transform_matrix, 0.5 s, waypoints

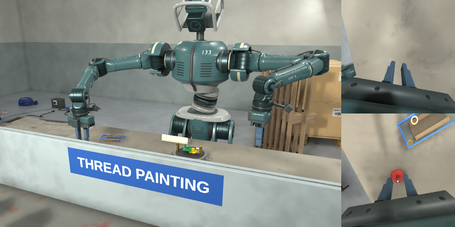R 482 -397 27, -1 -1 -100, -2 100 -1, 30. L 400 351 110, -1 1 -100, 99 -16 -1, 18. Base. Camera 1386 419 492, -88 -38 -28, -39 92 0
right matrix: -1.000 -0.020 -0.010 0.482 -0.020 1.000 -0.011 -0.397 0.011 -0.011 -1.000 0.027; gripper: 0.030
left matrix: 0.157 0.988 -0.006 0.400 0.988 -0.157 0.013 0.351 0.012 -0.008 -1.000 0.110; gripper: 0.018
base: 0.000 0.000 0.000

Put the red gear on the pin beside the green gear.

right matrix: -1.000 -0.020 -0.009 0.482 -0.020 1.000 -0.011 -0.398 0.009 -0.011 -1.000 0.018; gripper: 0.000
